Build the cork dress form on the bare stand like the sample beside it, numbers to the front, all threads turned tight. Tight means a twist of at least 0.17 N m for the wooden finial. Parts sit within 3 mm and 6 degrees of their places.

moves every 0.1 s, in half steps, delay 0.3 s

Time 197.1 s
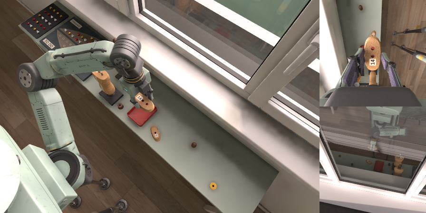C566 R476662330508599493432500426044e391640341

B498544500
B498543500
B497542500
B497540500
B498538500
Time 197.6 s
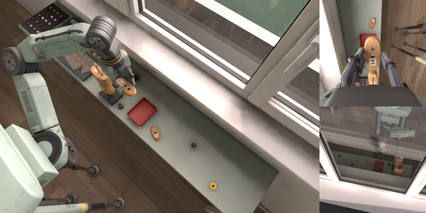C566 R457662348508599493432500426044e369640361

B498534500
B498532500
B498529500
B499526499
B499522499
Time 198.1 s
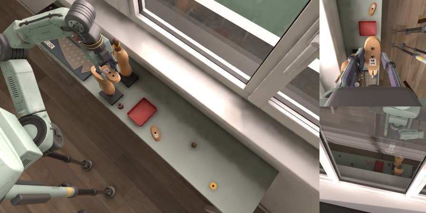C566 R443662361508599493432500426044e357640372

B499518500
B499515500
B499511500
B500506500
hold
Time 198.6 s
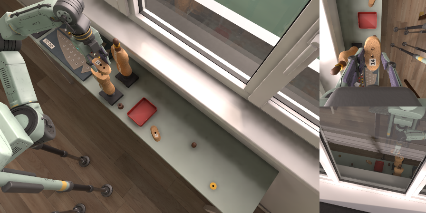C566 R433662370508599493432500427044e346640382

hold
hold
hold
R502502502
R511510507500500498500
